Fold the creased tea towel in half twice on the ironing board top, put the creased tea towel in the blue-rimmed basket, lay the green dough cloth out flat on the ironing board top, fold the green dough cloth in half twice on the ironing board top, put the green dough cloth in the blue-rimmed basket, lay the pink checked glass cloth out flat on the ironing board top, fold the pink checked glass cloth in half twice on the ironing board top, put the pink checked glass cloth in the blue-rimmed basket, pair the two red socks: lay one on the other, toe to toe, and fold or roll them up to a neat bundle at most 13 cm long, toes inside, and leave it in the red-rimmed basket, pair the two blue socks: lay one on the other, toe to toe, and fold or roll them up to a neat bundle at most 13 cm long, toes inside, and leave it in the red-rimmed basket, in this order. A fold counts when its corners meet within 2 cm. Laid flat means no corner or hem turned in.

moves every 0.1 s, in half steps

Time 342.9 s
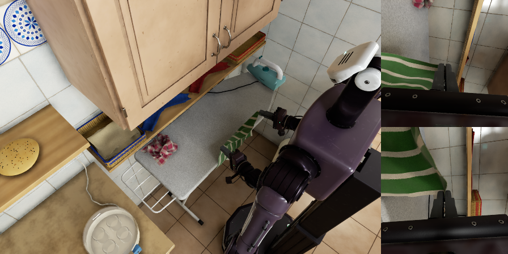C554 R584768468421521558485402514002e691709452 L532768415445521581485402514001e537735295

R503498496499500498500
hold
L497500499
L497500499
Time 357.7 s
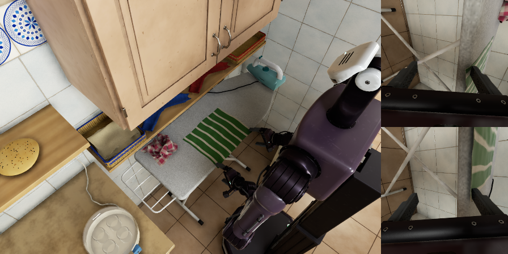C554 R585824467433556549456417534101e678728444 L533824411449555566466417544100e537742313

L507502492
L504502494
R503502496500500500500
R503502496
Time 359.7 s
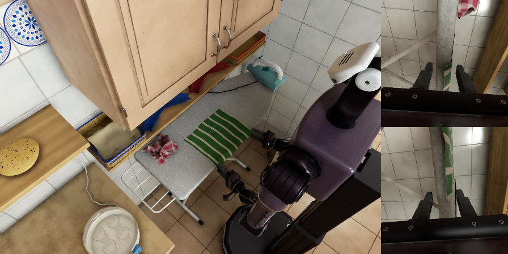C554 R581816470420511559492401507044e667740429 L530816415440511579493401509043e554747325

R499496498503500501500
hold
hold
hold
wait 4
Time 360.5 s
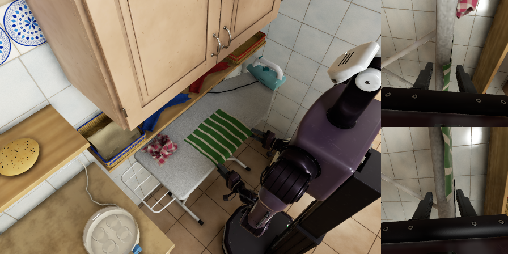C554 R581816470420511559491401506044e667740429 L531816415440511579494401508043e555747325

R498492496500500500494 L499494498500500500494
R498486496500500500486 L499486498500500500487
R501484497 L501484497e495498482
R501484497501500502478e505494513 L500486496500500500478e502498481
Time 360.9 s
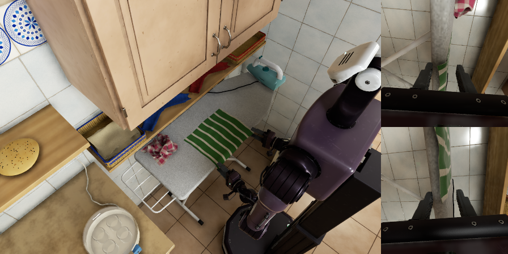C554 R581814470420511559492401506043e668739430 L531814415440511579493401509036e553747322

R501488497 L502488495e501498484
R501490497500500500477 L503490496500500500483e501500488
R503492496 L503494496e504500491
R504496495500500500488 L503496496501500502488e505500493
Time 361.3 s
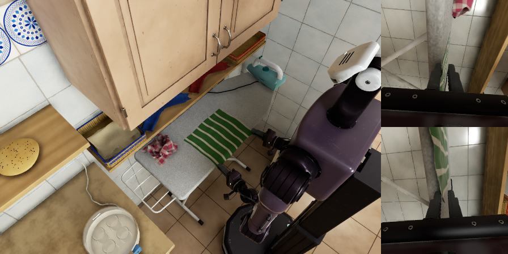C554 R581812470420510559492401507006e669738432 L531812415440511579494401509005e554747319

R503502496 L502502495
R501508497 L503506496
L503504496
hold
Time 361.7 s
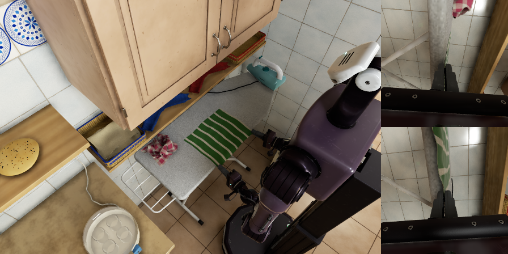C554 R581813469420510559492401506002e669739431 L531813414440510579494401509002e555747319

hold
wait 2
R501490497 L499490498
R501480497 L499482498501500497500
R501474497 L499474498
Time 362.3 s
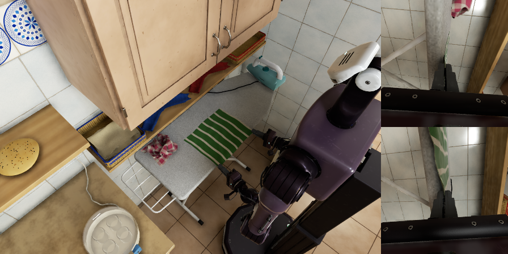C554 R581811469420511559492401507002e670738432 L531811414440511579493401508002e553746318

R501468497 L501468497
R501462497 L501462497
R501456497498500501500 L499456498502500499500
R501450497 L499450498
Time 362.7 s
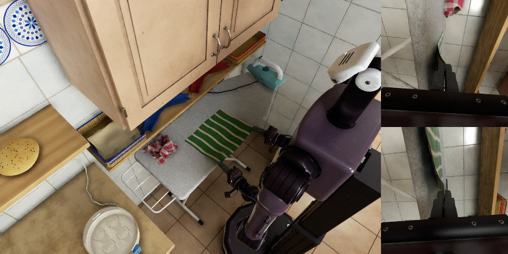C554 R582803469420511559492401507002e676733437 L531803414440511579493401508002e549745312

R501446497 L501446497503500501500e490488467
R501444497501500502500 L501444497
R503442496 L503444496
R503442496 L503444496
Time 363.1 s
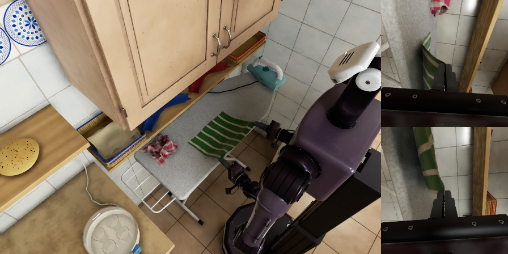C554 R582791469420511559492401508002e681726442 L531791414440510579493401507002e545742306

R502444499 L503444496
R503446496 L503446496
R503444496 L503446496
R504444495 L504446494
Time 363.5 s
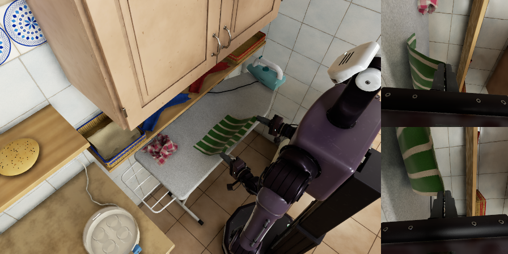C554 R582779469420511559492401508002e686719447 L532779414440510579493401507002e541739301

R505444493503500501500 L505444493503500501500
R507444492504500503500 L507444492
R509444491502500504500 L511446490504500503500
R512446487502500504500 L512446487e509492478
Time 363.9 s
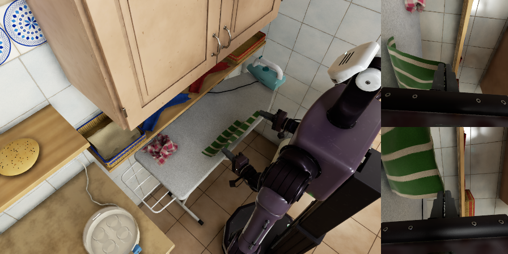C554 R584766467420509559493400507002e689712451 L533766413440509579494400506002e540737298

R512446485504500503500 L512446487e520492469
R514444484 L514444484502500504500e523490470
R517444485502500504500 L516442483505500504500
R519448484e519470497 L516448483
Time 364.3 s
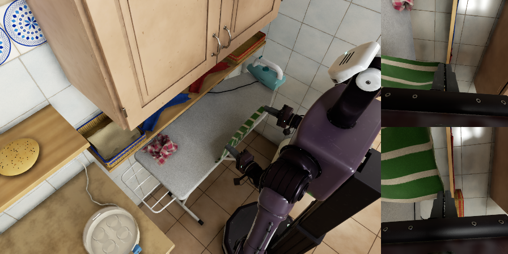C554 R587754465420507560495400505002e692705454 L536754410439507579495400505002e543735292

R514460484504500503500e520478490 L516460483e513494482
R510494488503500501500e510498488 L510494488e525496483
R504530494500500500500 L504532495500500500500e519500493
R499554498497500499500 L501554497499500498500
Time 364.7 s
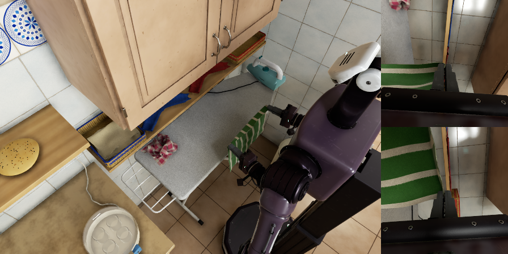C554 R589753462420506560496400504002e694704451 L539753408439506579496400504002e547734289

R499560498496500497500 L499560498498500496500
R499538498498500496500 L499540498
hold
hold
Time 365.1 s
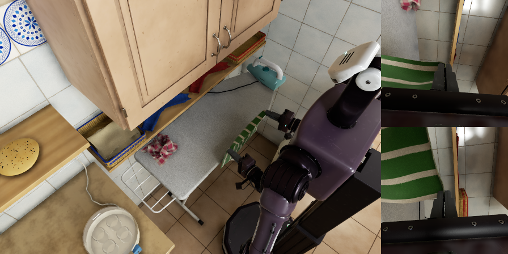C554 R589761463420508559494400506002e694709448 L539761408440508579494400505002e548735290

hold
hold
R496514502495500496500 L495514503495500496500
R490528507492500493500 L488528508491500491500
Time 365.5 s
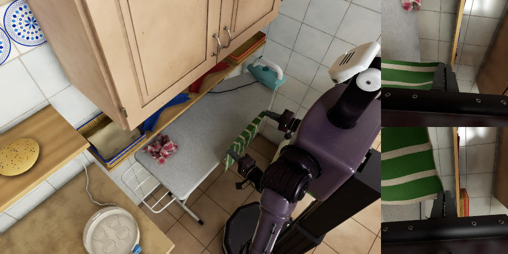C554 R589763463420510559492401507002e693708448 L538763408440510579493400507002e548735290

R478528518490500489500 L478530518490500489500
R466526531489500488500 L465526529489500488500
R456524538489500488500 L458524537486500487500
R453522540488500486500 L454522541487500488500
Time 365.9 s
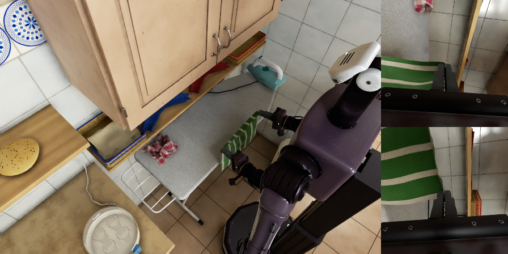C554 R582769469422521558485402515002e691710451 L531769415441522578484402515002e546737294

R456522538488500486500 L456522538489500488500
R462522535488500486500 L459524534488500486500
R465524529486498487500 L464526530488500486500
R467526528486498487500 L467526528488502486500
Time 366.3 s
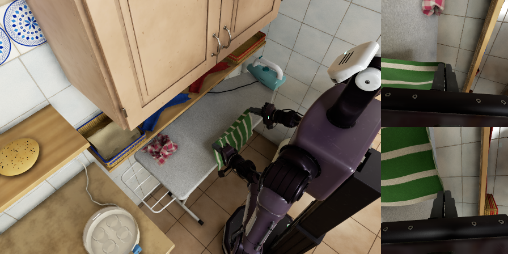C554 R572775478424535555475406524002e687711454 L522775423443534575474406523002e542739300

R467528528488500486500 L467528528486502487500
R467530528488500486500 L467530528486500487500
R467530528486500487500 L467530528488500486500
R467528528486500487500 L467528528488500486500
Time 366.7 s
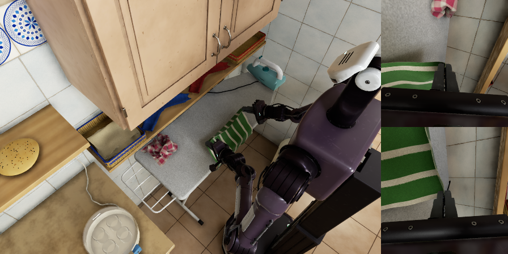C554 R565782485429547552465412533002e682714457 L514781430448547571465412532002e538740305

R469528527488500486500 L469528527486500487500
R469528527488500486500 L468530525486500487500
R468528525486498487500 L468530525488500486500
R470528524487498488500 L468530525489500488500
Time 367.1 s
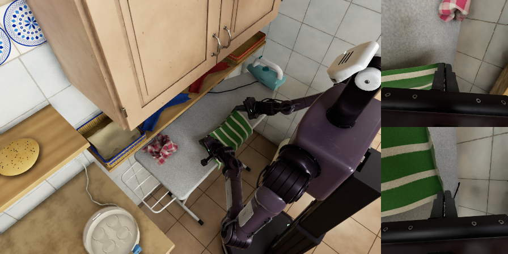C554 R557789492434559546456420541002e675719459 L507789437453559566456420540002e536741313

R471530526489500488500 L471530526489500488500
R469530527489500488500 L471528526489500488500
R470526524490500489500 L472526523490500489500
R474522520491500491500 L475524522493500490500
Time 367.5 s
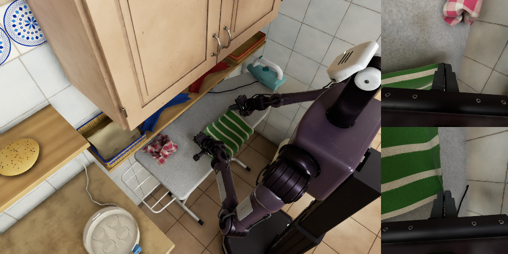C554 R550796498439568541450427547002e666724460 L500795444458568561450427547002e535742322

R480518517494500492500 L478520518494502492500
R483516515495500494500 L480514514495500494500
R485512510495500496500 L486512512495500494500
R488508506497500495500 L488508508
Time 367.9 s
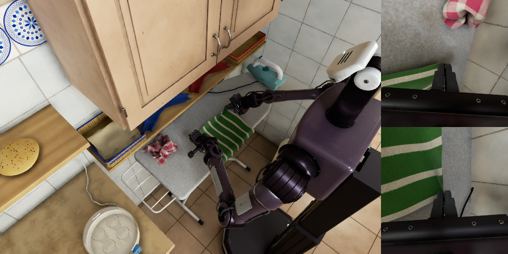C554 R546800502443573538447432550002e659726461 L495800448462573558446432550002e534742328

R495504503 L495504503499500498500
hold
hold
hold
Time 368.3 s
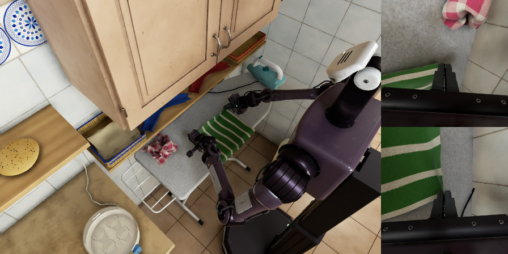C554 R545800503444574537445433550002e657727461 L494800448463573557445433550002e534742330

L501498497
R499498498
hold
hold
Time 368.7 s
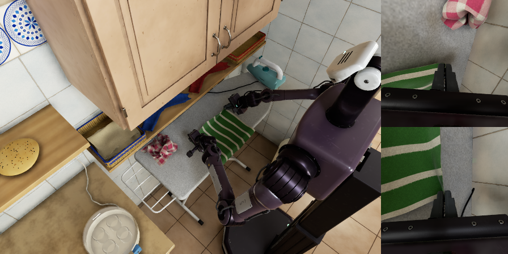C554 R545800503444574537445433550002e657727461 L494800448463573557446433550002e534742330

hold
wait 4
R500498500 L496498500
R499498503 L491498505499500498500
R497498504497500499500 L488498506
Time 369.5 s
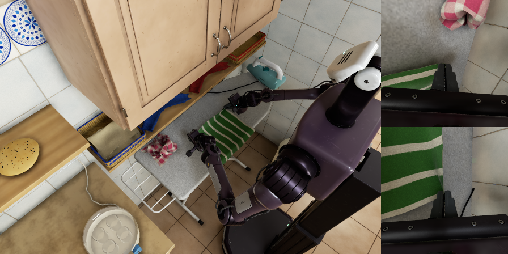C554 R545800504444574537445433550002e657727461 L493800449463573557445433550002e534742331

R496498505 L489500505
R496496506 L490498507
R497496504 L489498505499500498500
R499498503499500498500 L488498504
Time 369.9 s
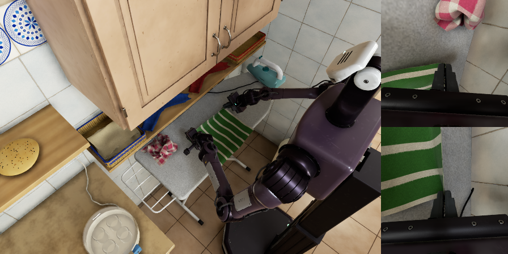C554 R544800505444574537445434551002e656727461 L491800451464574557445434551002e533742333

R499498503 L489498505
hold
R500498500
hold
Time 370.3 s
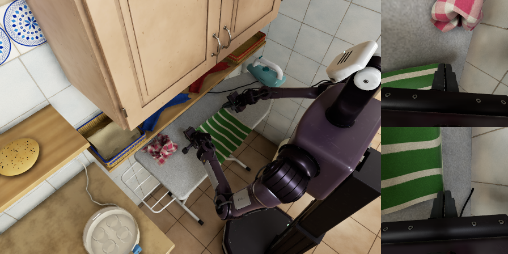C554 R543800506445575536445434551002e655727462 L489800452464574557445434551002e533741335

hold
R505488493503500501500 L505488493501500502500
R512478487504500503500 L513478486502500504500
R518468482505500506500 L520470478505500506500
